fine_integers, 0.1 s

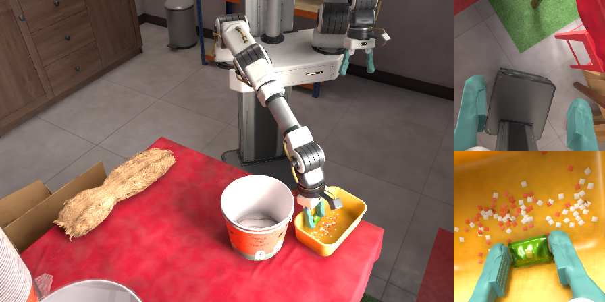R 657 -92 730, 18 14 -97, 60 -80 0, 35. L 363 121 980, 27 -5 -96, -1 -100 5, 72. Camera 1283 -431 1560, -75 13 -65, 21 98 -4
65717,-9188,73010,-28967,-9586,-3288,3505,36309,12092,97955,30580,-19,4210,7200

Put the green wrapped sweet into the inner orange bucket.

65700,-9201,76706,-28917,-10678,-4027,3248,36264,12097,97987,30591,-19,4221,7200
